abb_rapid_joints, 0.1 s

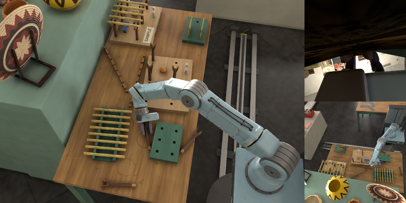R joints 29 74 11 58 -9 109 1, 613 -122 16, -30 76 -57, -93 -37 0, 26. Torso joints 507. Base. Camera 453 476 1294, 10 -52 -85, -98 -19 0
MoveAbsJ [28.7,74.4,11.5,58.0,-9.3,109.3,1.2], vmax, fine, tool0;
g_MoveTo 25.9;
Set_torso [507.1];
Set_base [0.0,0.0,0.0];

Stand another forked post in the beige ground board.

g_MoveTo 0.0;
Set_base [0.0,-0.1,0.0];
